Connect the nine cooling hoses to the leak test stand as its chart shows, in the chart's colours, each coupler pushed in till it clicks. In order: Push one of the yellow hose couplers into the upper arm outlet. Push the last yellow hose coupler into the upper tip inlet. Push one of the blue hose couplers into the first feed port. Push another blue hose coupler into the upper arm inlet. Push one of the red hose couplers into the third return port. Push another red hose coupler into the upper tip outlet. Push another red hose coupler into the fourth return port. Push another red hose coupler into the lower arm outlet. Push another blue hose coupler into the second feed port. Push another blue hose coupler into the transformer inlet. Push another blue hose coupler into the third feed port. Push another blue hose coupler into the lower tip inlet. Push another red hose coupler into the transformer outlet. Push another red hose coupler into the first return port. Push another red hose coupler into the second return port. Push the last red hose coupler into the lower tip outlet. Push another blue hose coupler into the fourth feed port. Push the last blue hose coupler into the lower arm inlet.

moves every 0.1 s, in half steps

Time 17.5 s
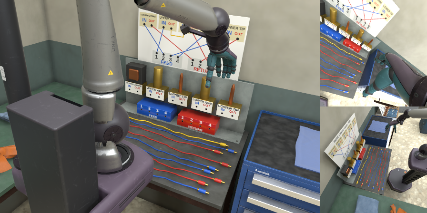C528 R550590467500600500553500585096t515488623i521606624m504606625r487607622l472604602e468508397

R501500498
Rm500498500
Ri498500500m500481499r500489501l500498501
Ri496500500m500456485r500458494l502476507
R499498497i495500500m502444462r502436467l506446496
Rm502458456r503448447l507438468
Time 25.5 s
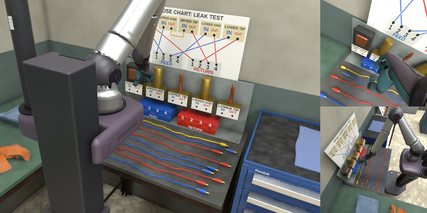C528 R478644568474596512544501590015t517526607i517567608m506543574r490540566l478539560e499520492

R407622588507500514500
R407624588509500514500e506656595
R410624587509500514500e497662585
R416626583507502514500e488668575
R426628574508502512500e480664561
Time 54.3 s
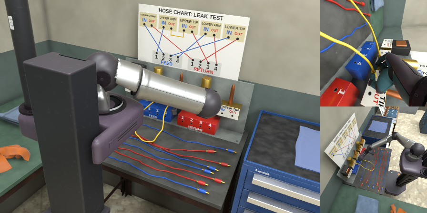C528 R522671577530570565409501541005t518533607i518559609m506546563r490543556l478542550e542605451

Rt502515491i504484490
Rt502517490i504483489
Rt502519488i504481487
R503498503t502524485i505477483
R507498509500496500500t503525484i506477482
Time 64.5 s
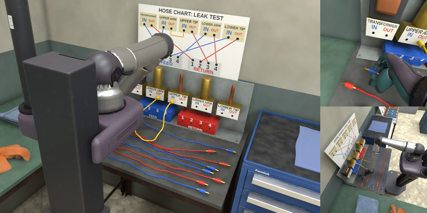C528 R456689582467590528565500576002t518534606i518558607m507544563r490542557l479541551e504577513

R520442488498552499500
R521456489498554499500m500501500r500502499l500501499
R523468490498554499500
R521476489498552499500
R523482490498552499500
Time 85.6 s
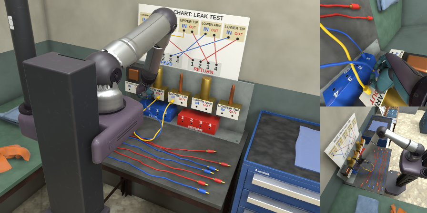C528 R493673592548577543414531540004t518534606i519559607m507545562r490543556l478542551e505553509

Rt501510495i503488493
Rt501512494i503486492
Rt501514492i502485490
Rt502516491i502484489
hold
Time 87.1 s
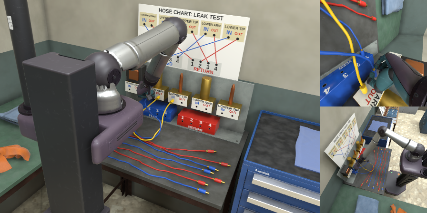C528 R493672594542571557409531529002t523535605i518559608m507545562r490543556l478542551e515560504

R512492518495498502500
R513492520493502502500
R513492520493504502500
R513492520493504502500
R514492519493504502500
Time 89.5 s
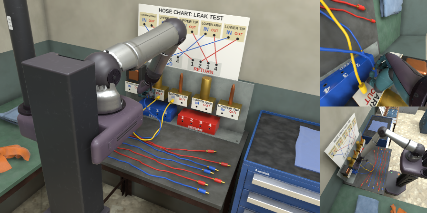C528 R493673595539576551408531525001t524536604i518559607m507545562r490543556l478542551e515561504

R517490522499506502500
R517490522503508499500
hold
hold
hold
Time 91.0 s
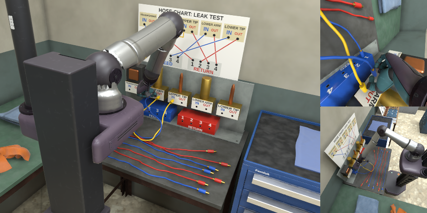C528 R493671594544574550411531533016t519525606i517568608m507543570r490541561l478539557e511555505

R484498464518518492500i500499500r500499505l500500503
Rm500500502
R496498483509508495500
Rl501500499
R500498494
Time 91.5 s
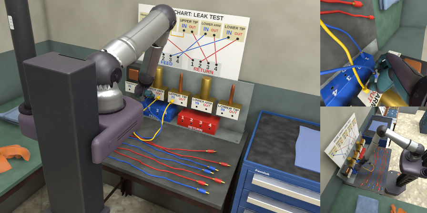C528 R491671589551568552415531543015t518526606i517568608m507543574r491540566l479539560e504550508

hold
hold
hold
R501502503499498502500t500506500i501494500
R503504508t500505500i500499500
R503506508t500506498i501494498m500500499r500500499l500500499
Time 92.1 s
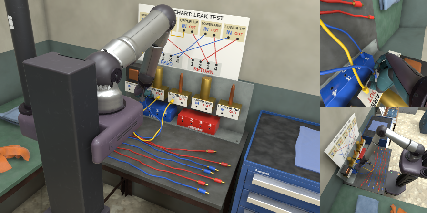C528 R492671590551568552415531542009t518530606i518564608m507543574r491540566l479539559e504551508

R502502505500498500500t500507500i501495500m500500501r499500500l499500500
R500500500t500501501i501496501l500500501
R501498498t500500501i500496501r500500501l500500501
Rt499500500
Rt499502500
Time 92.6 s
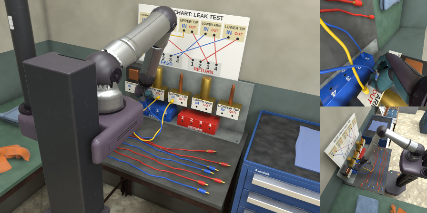C528 R492672590550569553415531542002t518534606i518559608m507543575r490540566l479539560e505551508

Rt499500500
Rt500505497i501493496m500500498r500500498l500500498
Rt501510494i503488493m500500497r500500497l501500497
Rt501512494i503487493m500500497
Rt500507497i501491496m500500497r500500497l501501497
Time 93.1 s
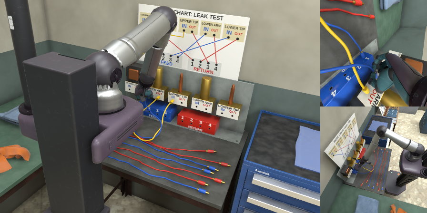C528 R492672591550568553415531542000t519536605i524554606m507543572r490540563l479539557e505552508

Rt500504499i497496499m500500497r500500497
Rm500500497l500500498
R503496508m500500497r500500497l500500498
R507496516m500500497l500500498
R510494519t500504499i500497498m500500497r500500497l500501498
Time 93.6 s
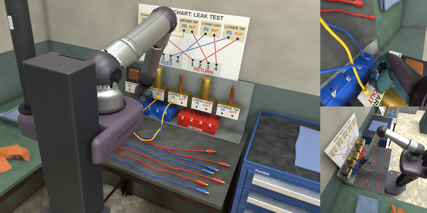C528 R492672591550569552414531541000t518535605i519555607m507543567r491540559l479540554e505552508

R513492522t500503500i500497499m500500497r499501498l500501498
R513492522t499502500i500498500m500501499r499502499l500501499
R515492521m500501501r499501501l500500501
Rm500501502r500500502
R510494513m500500502r500500502l500499502
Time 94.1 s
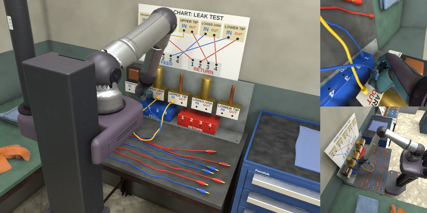C528 R492672592550569552414531541000t519535605i519555607m507544566r490541559l478541553e505553508

R512492513m500500502r500500502
R514492514m500500502l501500502
R513490516l501500501
R512490518r500500501
R510492517m500500501
R510494519
R510496519
R512498518
R513496516i500498500m500500499
R513494516t499503500r500500499l500500499
Rt498504500i500497500m500500498r500500498
Rm500500498r500501498l500501498
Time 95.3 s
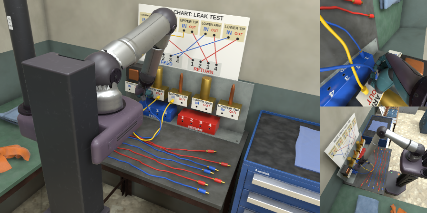C528 R492672592550569552414531541000t519535605i519555607m507544567r490541560l478540554e505553509

Rm500500497r500501498
Rr500501498l500501498
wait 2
R504496501t499504500
R505494504503504499500t498500501i499502501m500500502r500500502l501500502
R504494501503506499500t498494502i498509501m499500506l501497503
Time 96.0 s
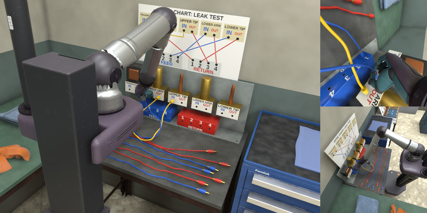C528 R492672592550569552414531541000t519535605i519555607m507544565r490542558l478541553e505553509

R503494497503506499500t498491502i498512501m500498506r500498507l500499504
Rt498490503i498512501m500498505
R501494492502504501500t497491503m500499503l500500502
R495482479502504501500t499497500i500502500m500501503r500500502l500500502
R492464465501506503500t500500498
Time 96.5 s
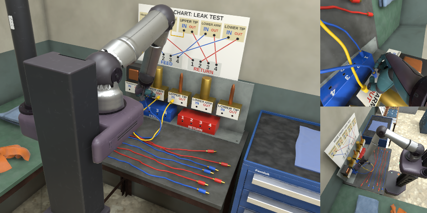C528 R492670591552568552416530545016t517525608i517568608m507543574r490540565l478540558e503550509

R503446439503514503500r500500501l500500502
R521438414503524508500l501500501
R558450396506536511500t500501500
R592472386507546516500l501499501e557456438
R619492384506552517500e577480431
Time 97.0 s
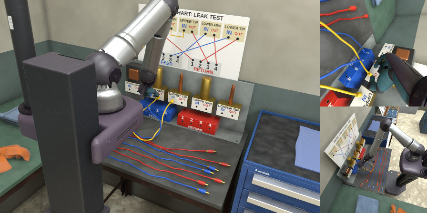C528 R498662576556569545423525559015t517526606i517568608m507543574r490540566l479540559e505538502

R629502385506556517500e587494427
R634506385508556518500e587500422
R633508387508556518500e584504417
R634510385508556518500e582508412
R633510387508556518500
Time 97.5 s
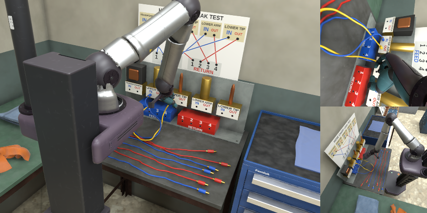C528 R526663551561576525450512586015t517526606i517568608m507543574r490540566l479539560e521537486

R634510385508556518500
R634510385508556518500
R635510386508556518500e558510396
R635510386508554518500e553512394
R635514388507554516500e547518396
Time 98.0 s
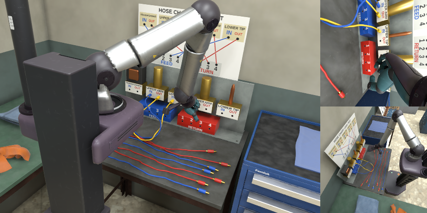C528 R552666529556582507484503599015t517526606i517568608m507543574r490540566l479539560e534539467

R629524390507552516500
R609556408506546513500
R584590428505536510500
R552610456503522508500
R527612476
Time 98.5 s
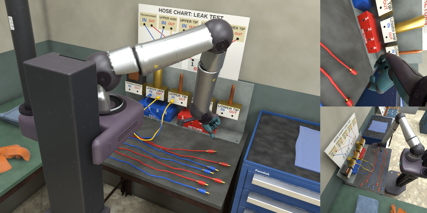C528 R570680513550587496510499600015t517526606i517568608m507543574r490540566l479539560e542550453

R508592490e523592501
R500568496e514568501
R496540499e508542501
Re503522503
hold
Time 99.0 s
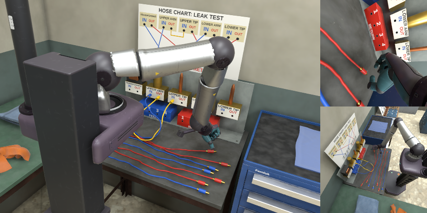C528 R570691513549587496511499599015t517526606i517568608m507543574r490540566l479539560e545563453

R498500499
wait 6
R496498500
hold
hold
hold
hold
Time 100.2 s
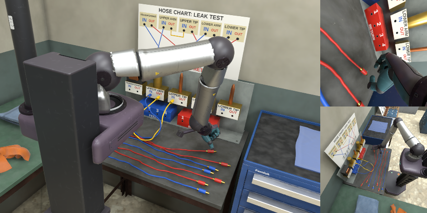C528 R570691513549587496511499599015t517526606i517568608m507543574r490540566l479539560e545563454

R496504499498500493500
R496512500498498484500
R491524501496496473500e495538539
R489532500495494464500
R487538499496492460500
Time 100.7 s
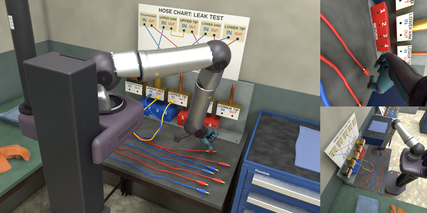C528 R570694513561579495508500600015t517526606i517568608m507543574r490540566l479539560e545567458

R488540497496492460500
R489540500497494469500
R492538499498496478500
R496526500499498487500
hold
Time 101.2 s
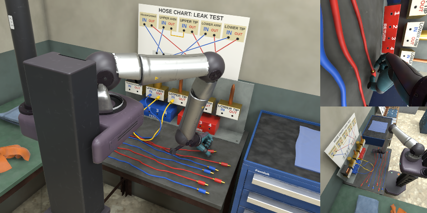C528 R569701513574567496505500600015t517526606i517568608m507543574r490540566l479539560e543579465

hold
hold
hold
Rt500504500i500495500
hold
Ri501495500
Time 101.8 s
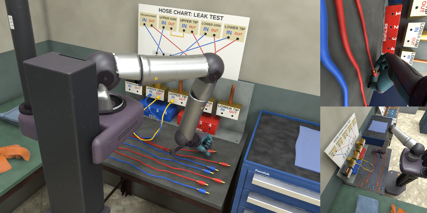C528 R569701513574567496505500600012t517528606i517566608m507543574r490540566l479539560e543580466

Rt501502500i501495500
Ri501495500
Rt500498500i500495500
Rt499497500i500495500
Rt500505498i500496498m500500499r500500499l500500499
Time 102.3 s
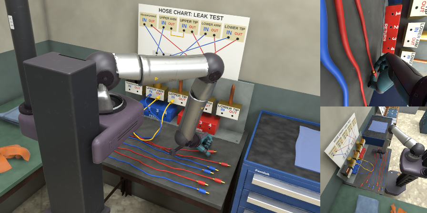C528 R569701513574567496505500600007t517529606i518558608m507543574r490540566l479539560e543580466

Rt501510496i501494496m500500497r500500497l500500497
Rt501511496l501500497
Rt501510496i502492495m500500497r500500497
Rm500500497r500500497l501501497
R498500499m500500497
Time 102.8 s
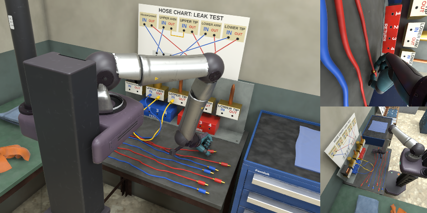C528 R569701513574567496505500600004t518533606i519559608m507544570r490540562l479539556e543580466

Rt501508496i501490495m500500497r500500497
Rm500500497r500500497l500500498
Rt501510495i502488494m500500497l500500498
Rt502512494i503487493m500500497r500501497l500500498
Rt501514493i503485491m500500497l500501498
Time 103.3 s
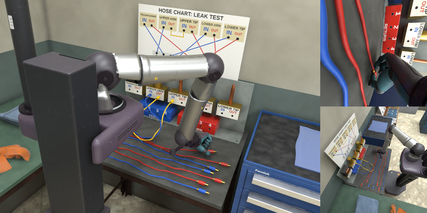C528 R569701513574567496505500600004t518533606i520559608m507544566r491540558l479540553e543580466

Rt502516491i502484489m500501498
Rt502517490i500482488m500501498r499501499
Rt503518489m500501499l500501499
Rr499501499
Ri503481487r500502499
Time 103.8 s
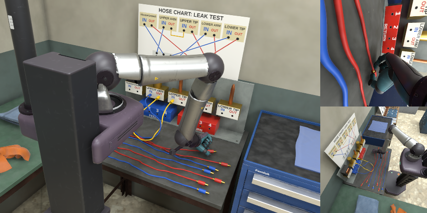C528 R569701513574567496505500600004t518533607i519559608m507545563r490542556l478541551e543580466

R499488497500498500500
R496468499500494500500
R496436500500486500500t502517491i503483489e503436486
R491406505497476501500t501512493i502487492m500501499r500501499l500501500e503404475
R485398511497466503500t500508496i502491495e500392472
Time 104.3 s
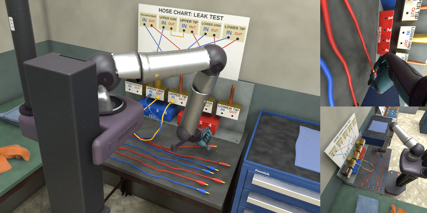C528 R568692514574567502497501600004t519533607i518559608m507545562r490543556l478542551e543572464

R481408521496458505500t499508495i502491495e498400467
R478434528498452506500t499510494i501489493e497424469
R476456534498450506500t500512493i501487492e500450468
R477470536498448506500t501514492i503485491
R477480536495448507500t501516491i504484490m500499501r500499500
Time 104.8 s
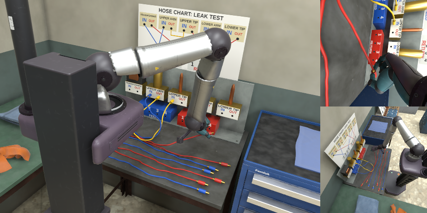C528 R564681520569569521469502595005t519533607i518559608m507546562r490544555l478542550e543558459

R478488539495448507500t501517490i504482489
R478494539496448505500t501518489i504481488
R478496539496448505500
R478498541496448505500
R479500541496448505500
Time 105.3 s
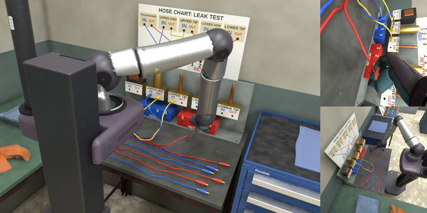C528 R559680530554573543436502577004t519533607i518559608m507545563r490543555l478542551e544558455

R481506544496448505500
R481512548495448507500
R481522553495448507500t500514491i503485490m500501499r499501500
R485536554495452507500t499510494i502489493r499501499
R491554556496460505500t499508495i502491494
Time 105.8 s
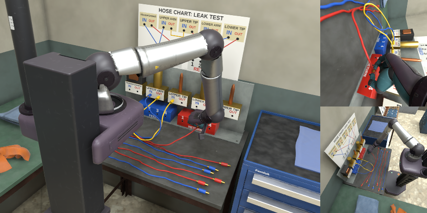C528 R556684541534576556414501551005t519533607i518559608m507546562r490544555l478542551e540561469

R497560551497472503500e482582562
R502556539r500500501e488576541
R505544526e493560523
R505530515500496500500e495542513
R503520508
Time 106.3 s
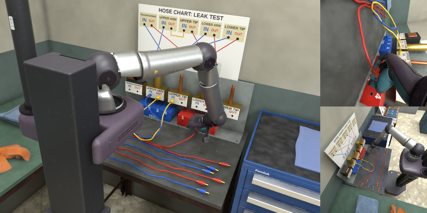C528 R557694547528577558409501542004t518533606i519559608m507546562r490544556l478543551e538574477

hold
hold
hold
hold
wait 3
R500496504505502498500
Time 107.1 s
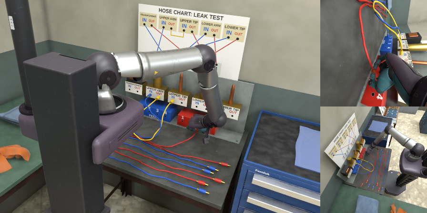C528 R557695548527577558409501542004t518533606i519559608m507546562r490544556l478543551e538576478

R503496508508504497500
R505496510510504497500
R505496510
R503498508
R503498508
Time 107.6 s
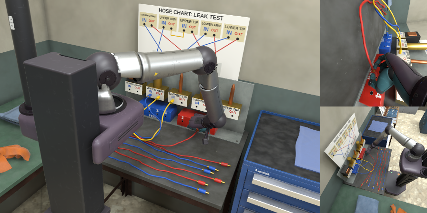C528 R558694550529574561410500544004t518533606i519559608m507546562r490544556l478543551e538577477

R502498507t501507497i501490495m500499501l500499500
R502498507
R502498507
R502498507
R502498505
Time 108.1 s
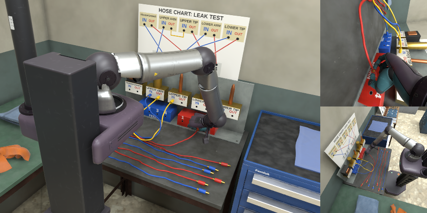C528 R558694551529574561410500544004t518533606i519559608m507545563r490544556l478542551e538578477

Rt500509495i501488493
Rt501511494i502487492
Rt501513493i503485491
Rt501515492i502483489
Rt501517491i499483489
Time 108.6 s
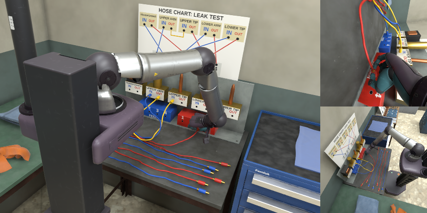C528 R558694551529574561410500544004t518533606i519559608m507545563r490544556l478542551e538579478

Rt502518490i503481487
Rt502519489i503480486
R506496507503496499500t503523485i505477482
R509496514503494497500t503524485
R512496518506490496500
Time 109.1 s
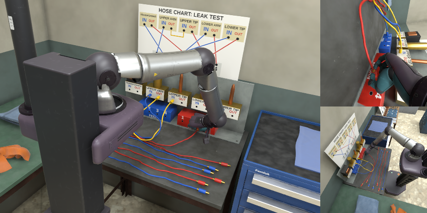C528 R558694552529573562410500543004t519533606i519559608m507545563r490544556l478542551e538579478

R514494519508490497500
R515494517508488497500
R515492517508488497500
R514492519503488497500
R510492517498488499500
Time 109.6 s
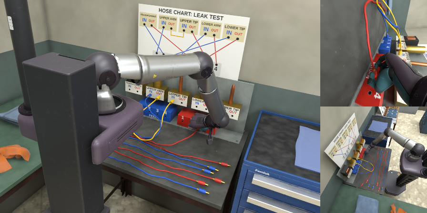C528 R559694554524570567406500534002t523535605i518559608m507545563r490544556l478542551e537583479

R509492516495492502500t498521487
R509492516493496502500t498522487i505477484
R508492518492498503500
R508494518491500501500
R508494518490500503500
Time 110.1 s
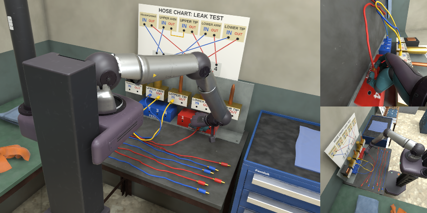C528 R559694554520574564405500531001t524535605i519559608m507545563r490544556l478542551e535584482

R507494520491500501500
R507494520493500502500
hold
hold
hold
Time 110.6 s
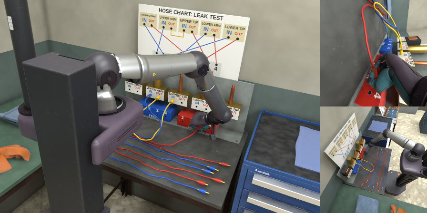C528 R559695554519577560405500530001t524536604i519558607m507545563r490544556l478542551e534584484

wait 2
R510494519
R512494518
R513494520497502501500
R513492520493502502500
R512490520495504502500
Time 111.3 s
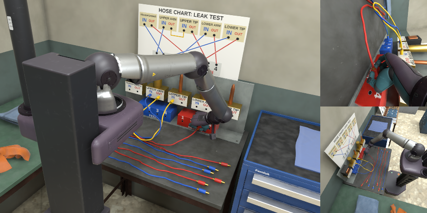C528 R559695554518579559405499530001t524536604i519559607m507545563r490544556l478542551e533585484

R509492521498508499500
R509494521505508498500
R509494521511506494500
R512496520511498494500
R513496520509492495500
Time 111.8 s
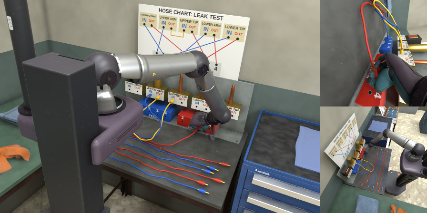C528 R559695555521577560405500533000t524536604i519559607m507545563r490544556l478542551e534584484

R513494520503490499500
R513490520495492502500
R513490520493498502500
R511490521496504500500
R507494516498506499500
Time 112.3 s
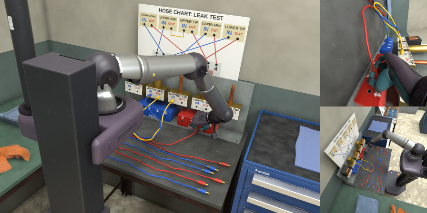C528 R560695555518578560404500529000t524536604i519559607m507545563r490544556l478542551e533586485

hold
hold
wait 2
R501496503500502500500t498513493i503485491
R500494504500504500500t499502499i500497499
R499492502500506500500t500498500i500501500
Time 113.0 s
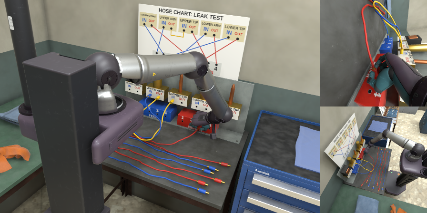C528 R560695555519578559405500530001t524536604i518559608m507545563r490544556l478542551e533585485

R498492499500506500500t500496501i500503500
R497494497500506500500t499492501i500508500m500500502r500499501l500499501
R496492494t496491501i499508499m500499506r500500504
R494476489500506500500t494493502i499506500r500499505l501498505
R493448486499506502500t495498501i499502500m500500506r500498507l501499504
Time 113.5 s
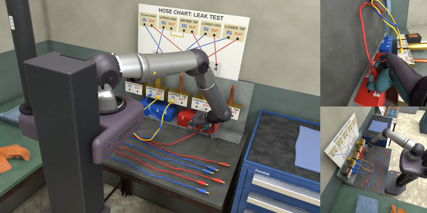C528 R560694555521578559406500534016t521526605i517568607m507544568r490543559l478540552e534581484

R489410479498508506500t497501501m499500506l501500505
R483376472499510508500i500499500r500500502l501500504e502368479
R468350468497516514500r500500502l501499504e493340469
R450344469495524519500m500500501e482334463
R420372484492534527500
